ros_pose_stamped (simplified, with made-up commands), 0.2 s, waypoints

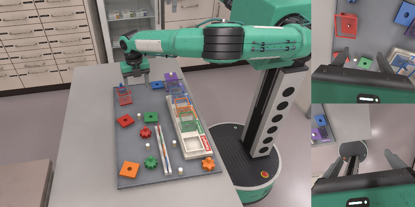R 416 -269 316, 0 0 -100, 0 -100 0, 110. L 653 89 117, -1 0 -100, -100 -9 1, 74. Base. Camera 709 896 716, -12 -74 -66, -98 19 -3
right_pose: {position: {x: 0.4160, y: -0.2687, z: 0.3164}, orientation: {x: 1.000, y: 0.000, z: -0.001, w: 0.000}}
right_gripper: {position: 0.1100}
left_pose: {position: {x: 0.6526, y: 0.0889, z: 0.1166}, orientation: {x: 0.740, y: -0.673, z: -0.003, w: 0.003}}
left_gripper: {position: 0.0740}
base: {forward: 0.0000, left: 0.0000, turn_left: 0.000}

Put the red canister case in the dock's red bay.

right_pose: {position: {x: 0.4161, y: -0.2692, z: 0.3163}, orientation: {x: 1.000, y: 0.000, z: -0.001, w: -0.001}}
left_pose: {position: {x: 0.6951, y: 0.0581, z: 0.1022}, orientation: {x: 0.753, y: -0.658, z: 0.002, w: 0.000}}
base: {forward: 0.0000, left: -0.0001, turn_left: 0.000}
